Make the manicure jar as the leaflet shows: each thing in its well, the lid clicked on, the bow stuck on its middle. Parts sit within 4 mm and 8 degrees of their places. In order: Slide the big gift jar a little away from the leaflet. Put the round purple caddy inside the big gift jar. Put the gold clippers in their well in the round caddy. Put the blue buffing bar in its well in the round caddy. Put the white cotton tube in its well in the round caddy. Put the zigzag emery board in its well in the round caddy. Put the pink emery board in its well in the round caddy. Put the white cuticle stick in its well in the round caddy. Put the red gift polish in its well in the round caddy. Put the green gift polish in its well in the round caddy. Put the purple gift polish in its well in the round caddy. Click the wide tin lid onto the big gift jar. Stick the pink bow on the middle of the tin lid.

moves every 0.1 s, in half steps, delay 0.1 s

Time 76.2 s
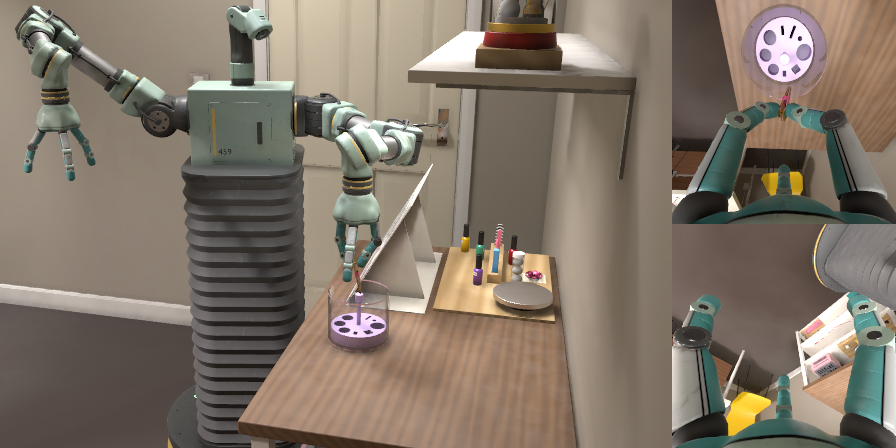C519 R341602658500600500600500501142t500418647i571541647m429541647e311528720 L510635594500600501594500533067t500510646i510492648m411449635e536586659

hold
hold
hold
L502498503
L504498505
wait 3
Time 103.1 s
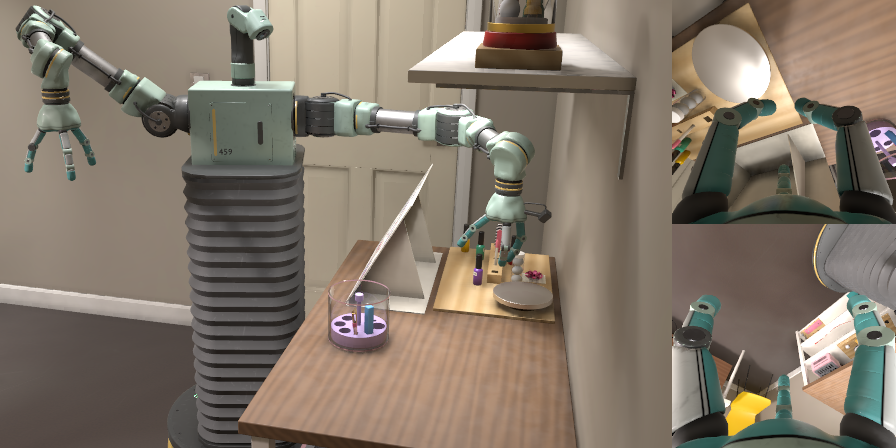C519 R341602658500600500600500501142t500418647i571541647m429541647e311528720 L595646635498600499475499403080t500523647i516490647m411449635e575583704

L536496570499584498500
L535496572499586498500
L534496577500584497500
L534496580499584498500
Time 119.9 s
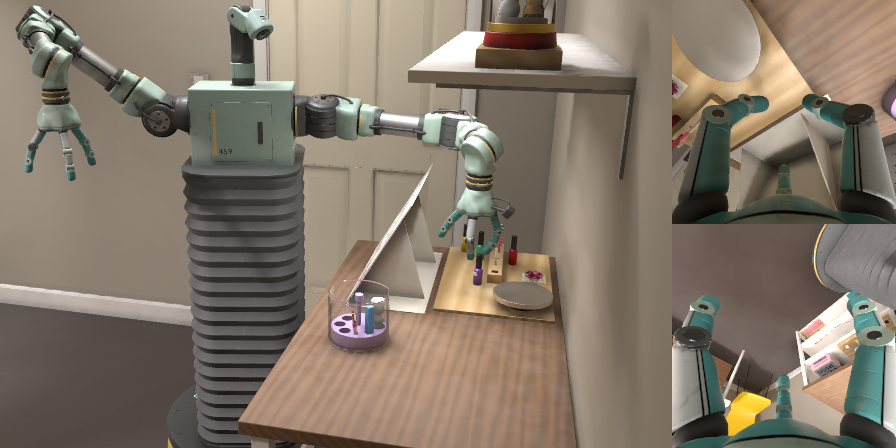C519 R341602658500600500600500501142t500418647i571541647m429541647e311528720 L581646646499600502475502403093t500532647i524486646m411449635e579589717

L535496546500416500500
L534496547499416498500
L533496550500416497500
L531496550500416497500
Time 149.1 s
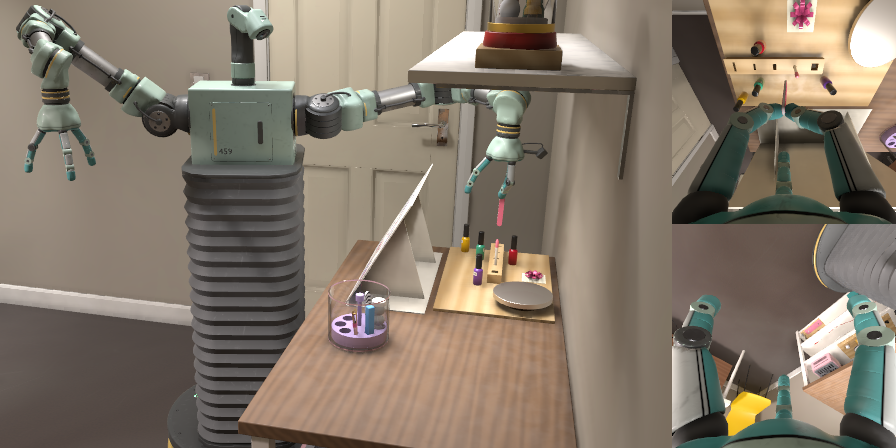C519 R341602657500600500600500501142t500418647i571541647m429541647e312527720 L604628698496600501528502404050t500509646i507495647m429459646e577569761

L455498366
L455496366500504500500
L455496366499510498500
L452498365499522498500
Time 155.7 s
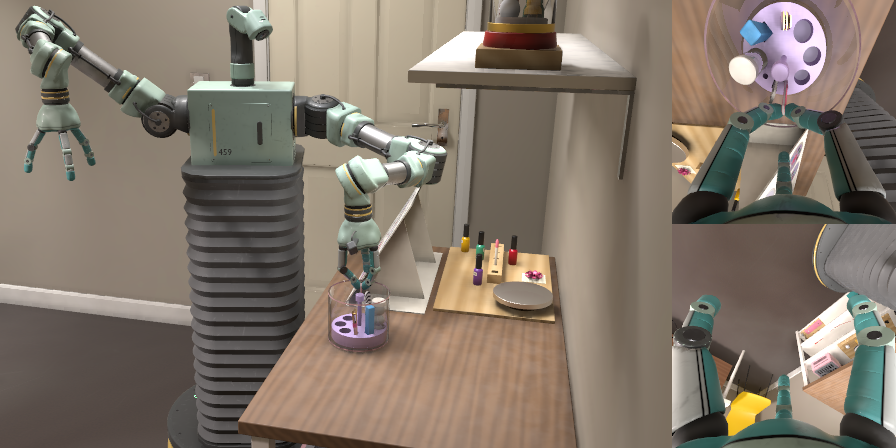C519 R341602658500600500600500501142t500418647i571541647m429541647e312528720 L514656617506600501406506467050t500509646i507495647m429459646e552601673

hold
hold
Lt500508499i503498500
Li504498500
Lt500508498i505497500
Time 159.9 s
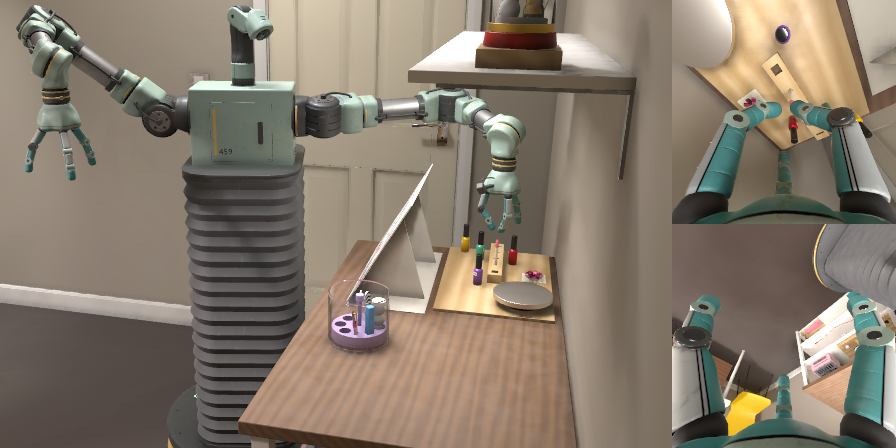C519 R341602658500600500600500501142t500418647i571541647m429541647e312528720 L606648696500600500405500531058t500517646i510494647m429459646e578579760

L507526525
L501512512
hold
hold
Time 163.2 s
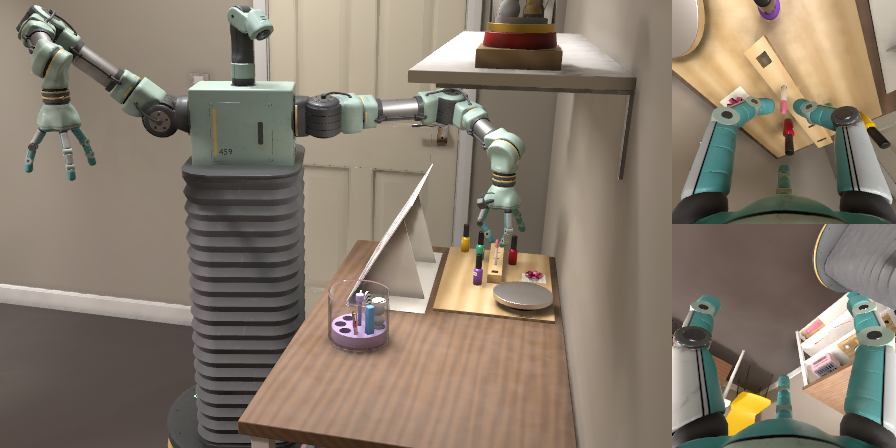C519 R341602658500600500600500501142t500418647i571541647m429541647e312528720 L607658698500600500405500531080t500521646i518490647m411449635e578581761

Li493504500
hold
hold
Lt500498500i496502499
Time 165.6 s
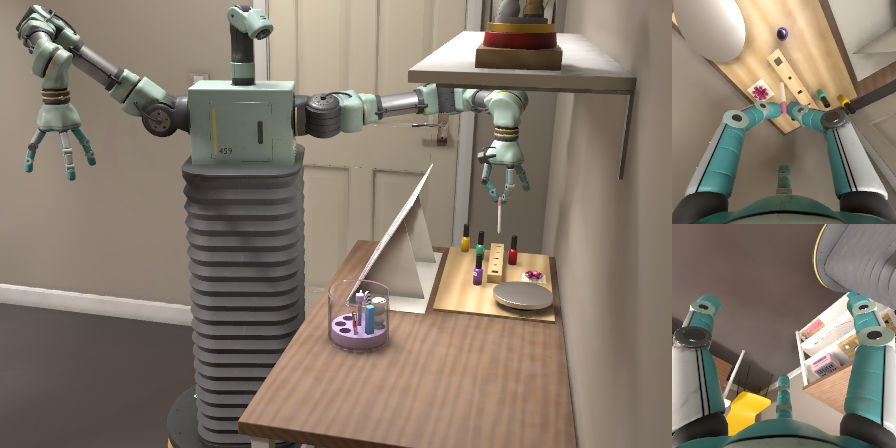C519 R341602658500600500600500501142t500418647i571541647m429541647e312528720 L603627687500600499407501536068t500512647i510494646m411449635e580576751

L457498372500518500500
L456498377500518500500
L457496392500516500500
Re499500498 L459496408500516500500e491532403
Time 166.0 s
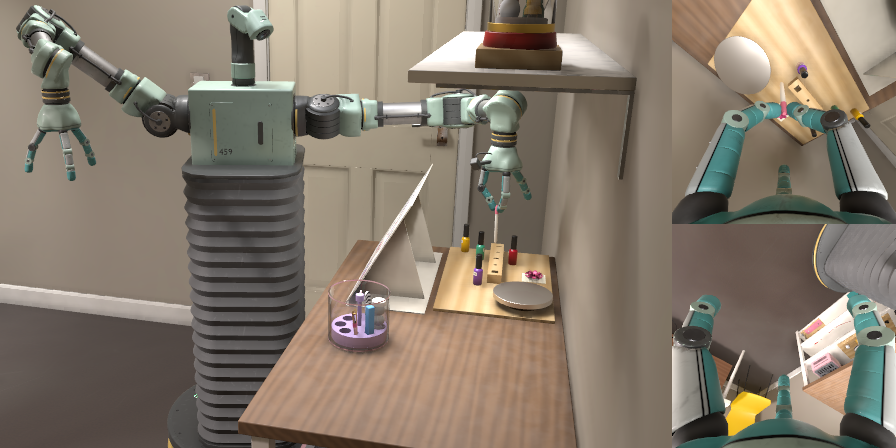C519 R341602657500600500600500501142t500418647i571541647m429541647e312528720 L596627665500600500411500545068t500512647i510494646m411449635e581583731

L462496421500514500500e491516416
Re500498497 L453496420499516498500e485502418
L439496408499518498500e481498409
Re502496496 L423496400499520498500e473492402
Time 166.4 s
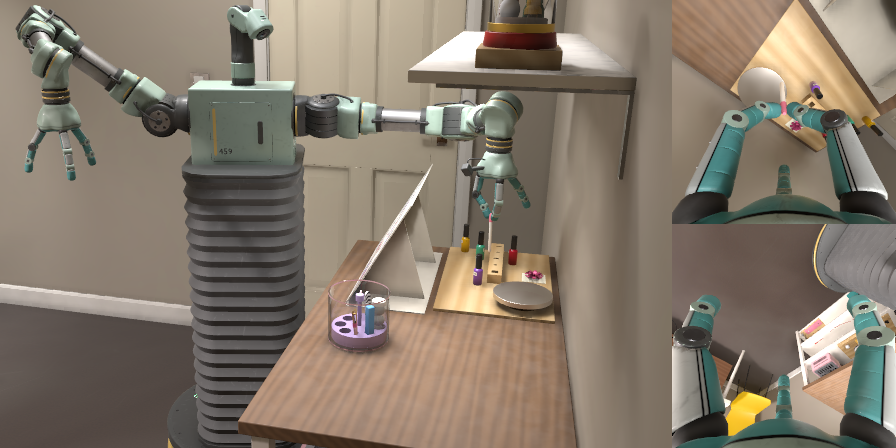C519 R341602658500600500600500501142t500418647i571541647m429541647e311527720 L589627651500600500415500553068t500512647i510494646m411449635e579585716

Re503496498 L412496399499522498500e470484402
Re504498499 L402496406500522500500e466476410
L394496418500522500500e464476414
L387494428500522500500e463478422
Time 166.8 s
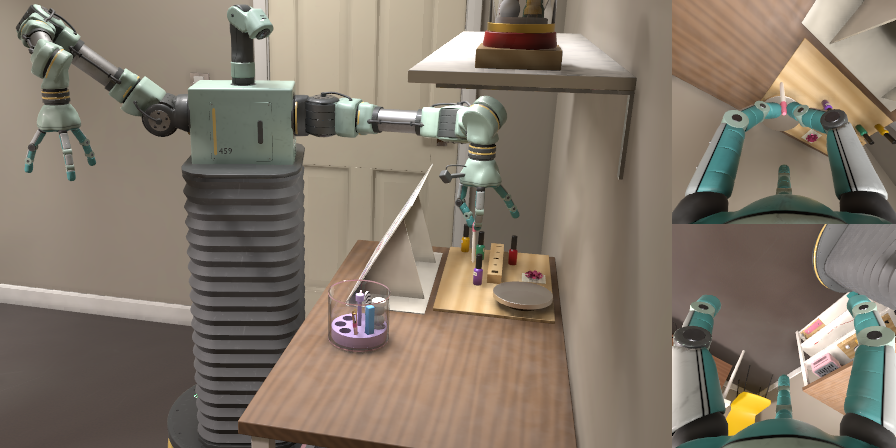C519 R341602657500600500600500501142t500418647i571541647m429541647e312527720 L575627633500600500422500563068t500512647i510494646m411449635e574582701

L381496437499522498500e462486428
L376496444500520500500
L374498451500520500500
L373496453498518501500
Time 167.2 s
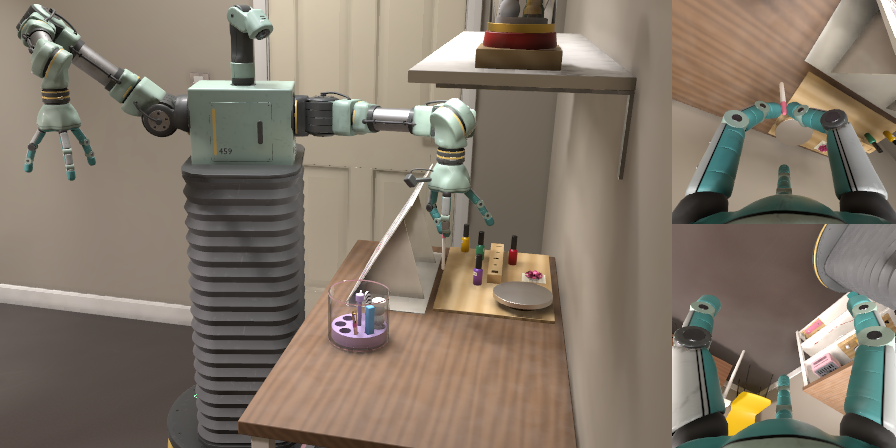C519 R341602658500600500600500501142t500418647i571541647m429541647e312527720 L555627622501600500431500572068t500512647i510494646m411449635e567580689

L372496455498518501500
L376498457498516501500
L382498462500514500500
L407506471500510500500
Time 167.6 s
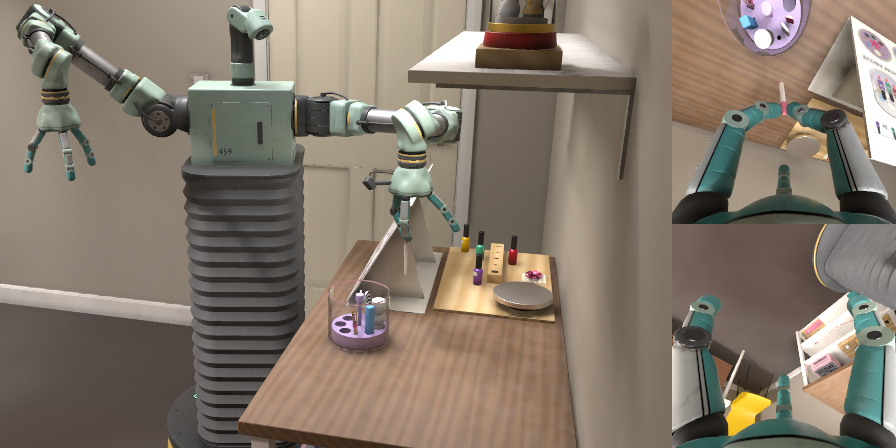C519 R341602658500600500600500501142t500418647i571541647m429541647e312527720 L534627614500600500439500579068t500512647i510494646m411449635e559579678

L434516480
L464518490
L485512497
hold
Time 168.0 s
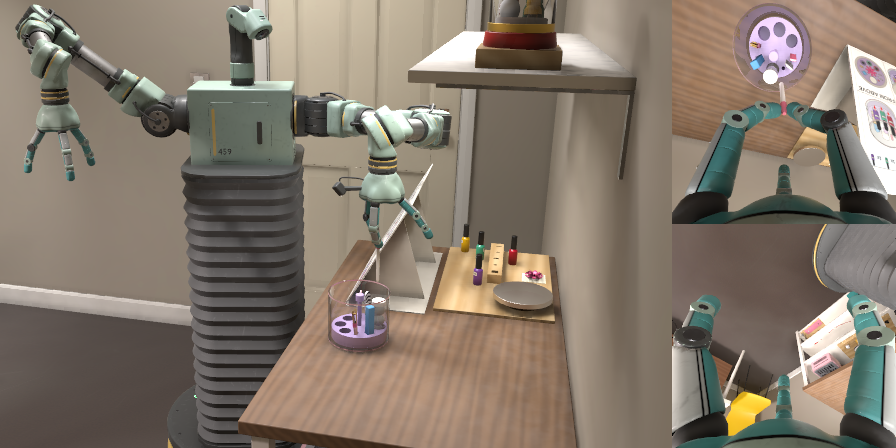C519 R341602657500600500600500501142t500418647i571541647m429541647e312527720 L523629610501600500441500581068t500512647i510494646m411449635e554581673

hold
hold
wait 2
L502498503
hold
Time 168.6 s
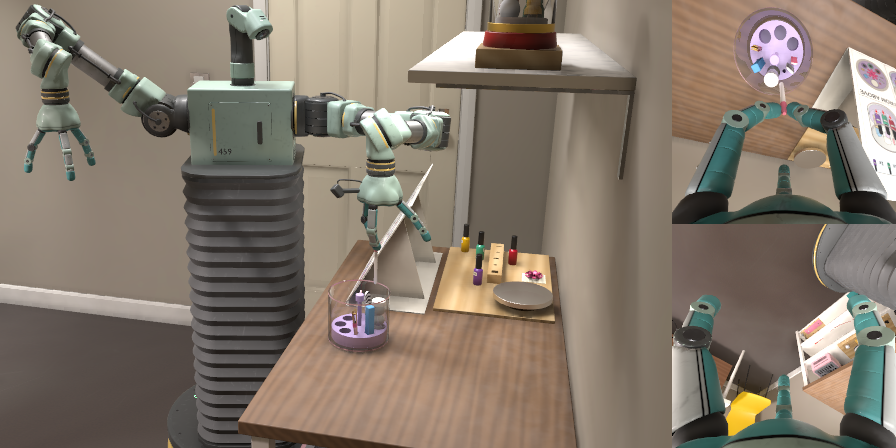C519 R341602658500600500600500501142t500418647i571541647m429541647e312527720 L523630610500600500441500581068t500512647i510494646m411449635e554581673

hold
hold
L501522502504500502500
L503550500508500501500
L503584500508500501500
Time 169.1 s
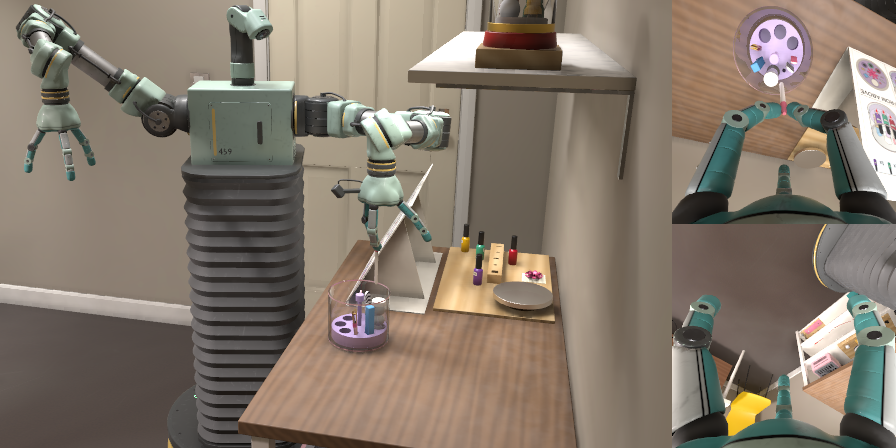C519 R341602658500600500600500501142t500418647i571541647m429541647e312527720 L523632610500600501441499581068t500512647i510494646m411449635e554583672

L501598502506500501500e490564493
Re498506494 L500594503
L501574504
L501544504500500500500
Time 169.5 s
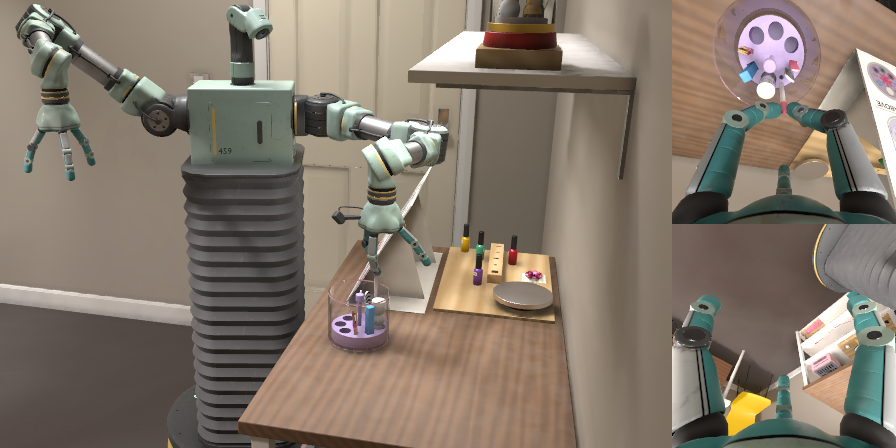C519 R341602657500600500600500501142t500418647i571541647m429541647e311528720 L523647610499600505441496581068t500512647i510494646m411449635e553593672

hold
hold
hold
hold
L500500500
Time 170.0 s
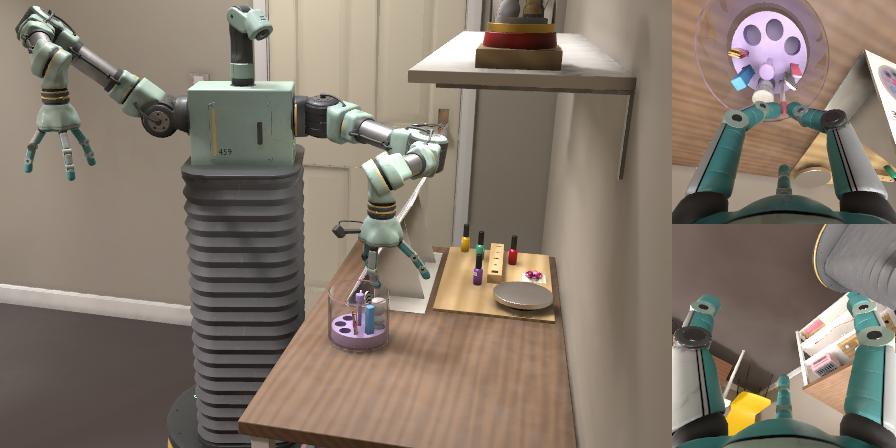C519 R341602658500600500600500501142t500418647i571541647m429541647e311528720 L523652611500600505441496581068t500512647i510494646m411449635e553594672

L498500501
L498504501
L500506503
L500510503
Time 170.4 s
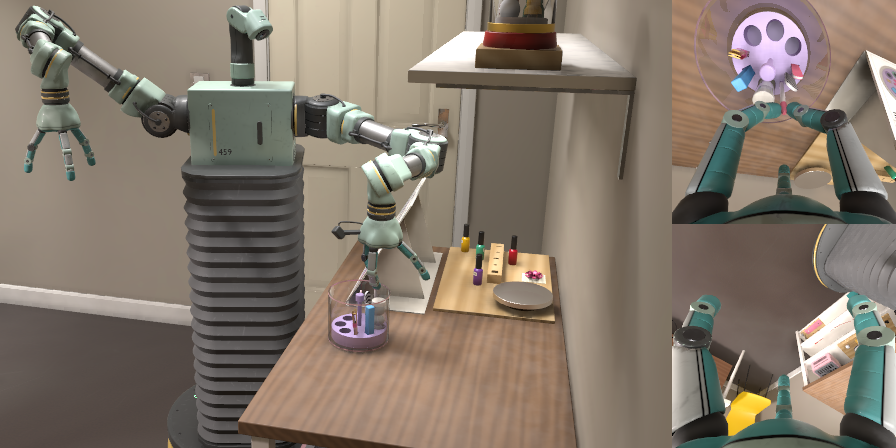C519 R341602658500600500600500501142t500418647i571541647m429541647e311528720 L523652610500600505441496581068t500512647i510494646m411449635e553595672

L500510503
L500512503
L500510503
L500508503
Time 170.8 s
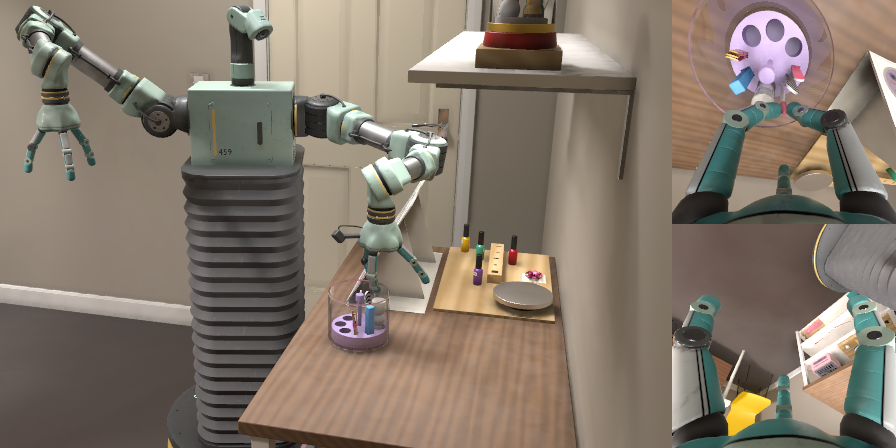C519 R341602658500600500600500501142t500418647i571541647m429541647e311528720 L523655610500600505441496581068t500512647i510494646m411449635e552596672

hold
hold
hold
Lt500505500i507496500
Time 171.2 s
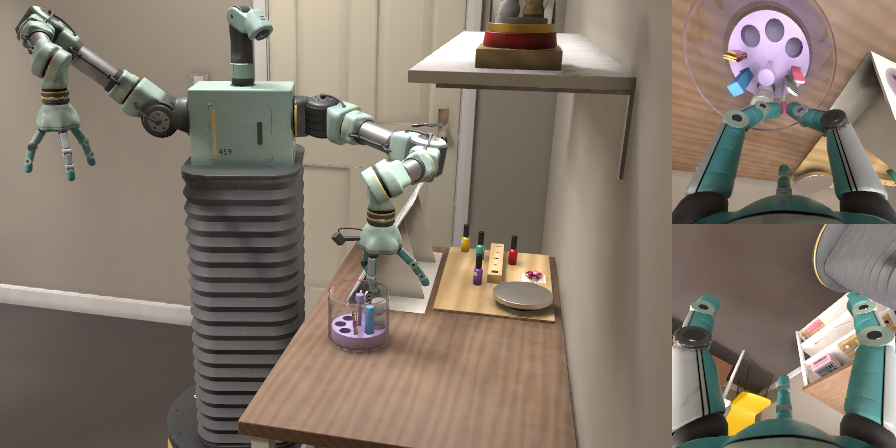C519 R341602658500600500600500501142t500418647i571541647m429541647e311528720 L523655610499600505441496581068t500512647i510494646m411449635e552596672

Lt500509500
Lt500510499i506496499
Lt500503500i505497500
Lt500497500i502499501
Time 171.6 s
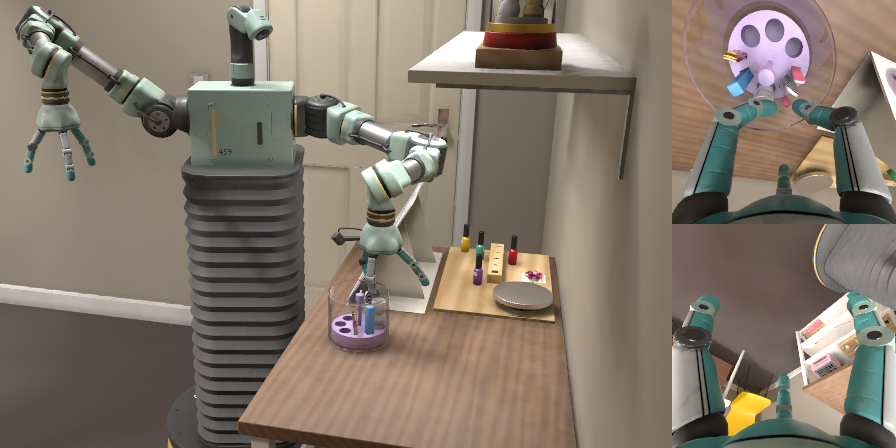C519 R341602658500600500600500501142t500418647i571541647m429541647e311528720 L523655610500600505441496581079t500521646i516490645m411449635e552596672

Lt500495500i500500501
Lt500496500
Li499501500
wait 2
L504478502
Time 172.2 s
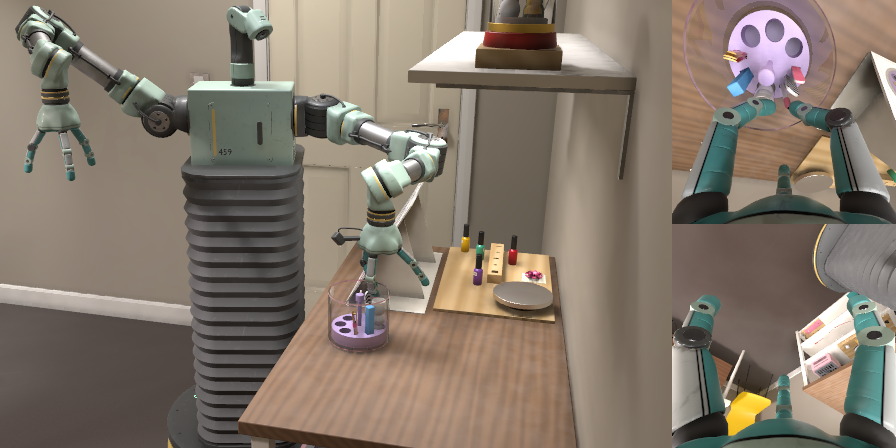C519 R341602658500600500600500501142t500418647i571541647m429541647e311528720 L523655610500600505441496581075t500516647i517490646m411449635e552596672

L511458504
L537444509
L567446519
L601460526500496500500
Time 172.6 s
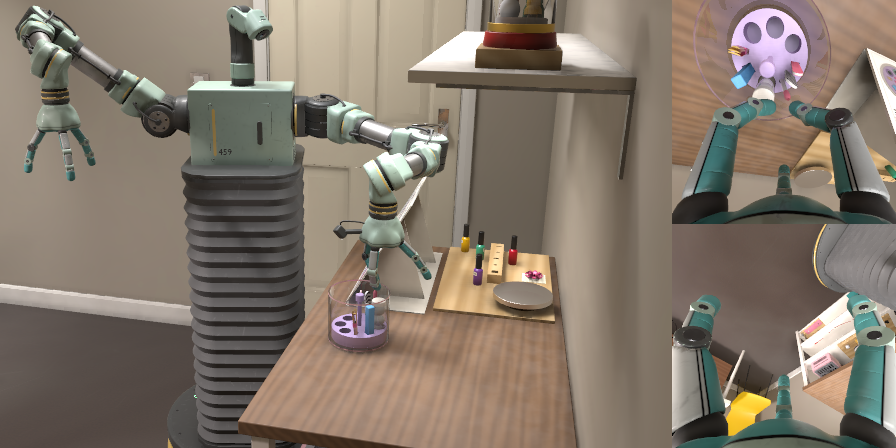C519 R341602657500600500600500501142t500418647i571541647m429541647e311528720 L526649611500600505441496581075t500515647i517490646m411449635e555592674

L622478530500490500500
L632492534500482500500
L633496539499476498500
L627498551499470498500
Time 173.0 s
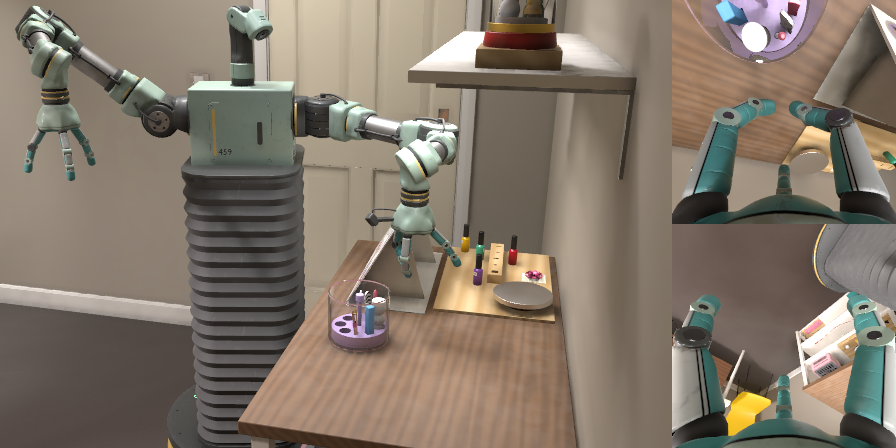C519 R341602658500600500600500501142t500418647i571541647m429541647e311528720 L546646616499600505436496577075t500515647i517490646m411449635e563589683

L623498565499466498500
L614498579499464498500
L607496590499462498500
L598496598500460497500
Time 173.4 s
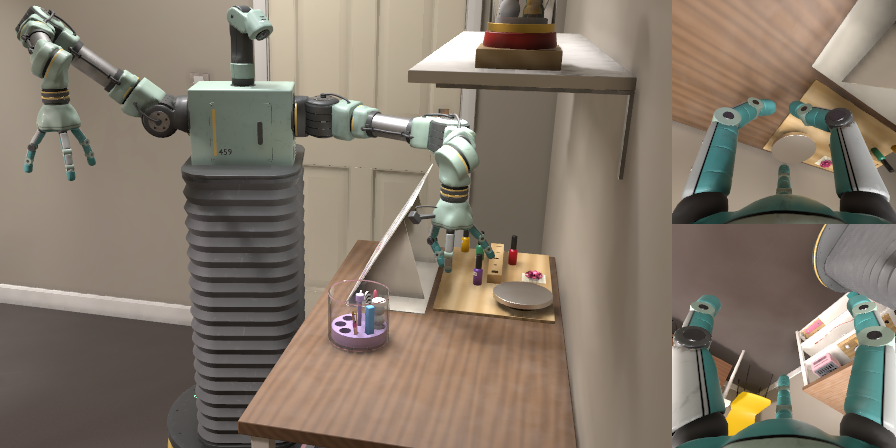C519 R341602658500600500600500501142t500418647i571541647m429541647e311528720 L567646626499600504422497563075t500515647i517490646m411449635e572588697

L592496606500458497500
L585498611499456498500
L581498615498456497500
L576496618499456498500
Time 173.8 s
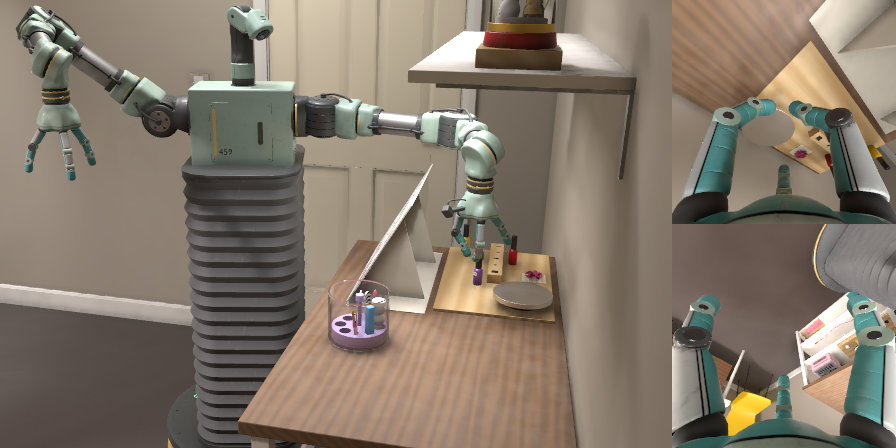C519 R341602658500600500600500501142t500418647i571541647m429541647e311528720 L583646644499600503409498542075t500515647i517490646m411449635e578587715

L573496621499456498500
L567496623499456498500
L565498624499456498500
L562496624499456498500
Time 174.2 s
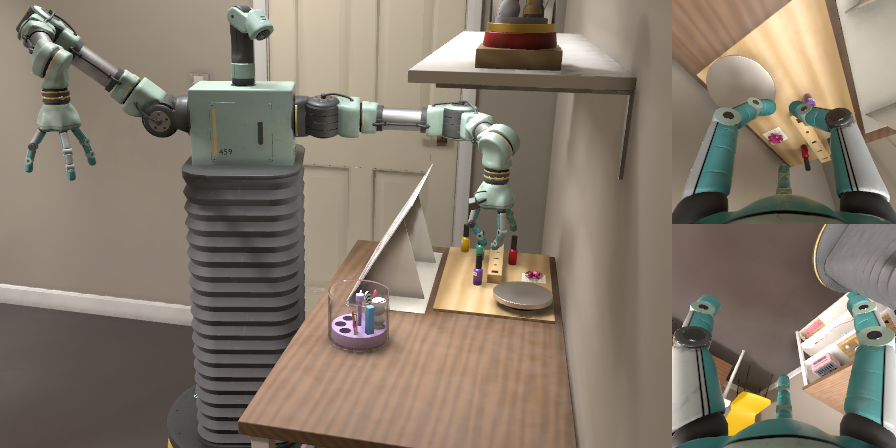C519 R341602658500600500600500501142t500418647i571541647m429541647e312528720 L595646664500600502401499517075t500515647i517490646m411449635e581584734

L562496626499456498500
L561496625499458498500
L562498626497460500500
L562498626498464501500
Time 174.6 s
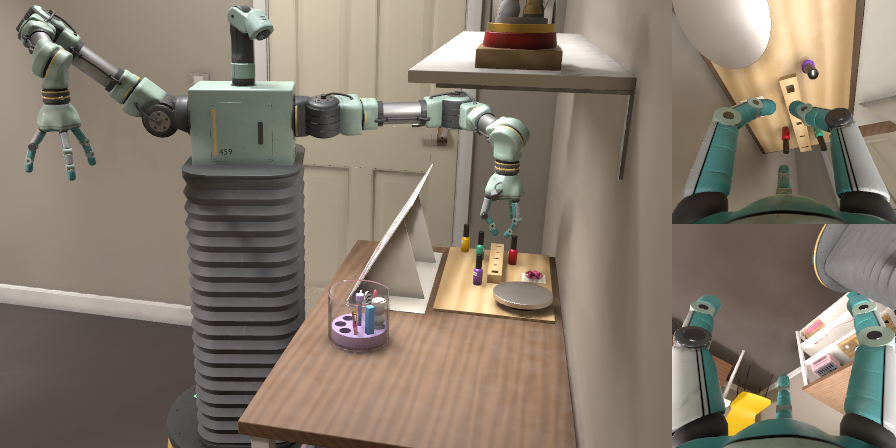C519 R341602658500600500600500501142t500418647i571541647m429541647e312528720 L606646685500600501400500492075t500515647i517490646m411449635e580580752

L562496626498466501500e484492578
L561496625500468500500
L559500623499472498500
L553514615499480498500
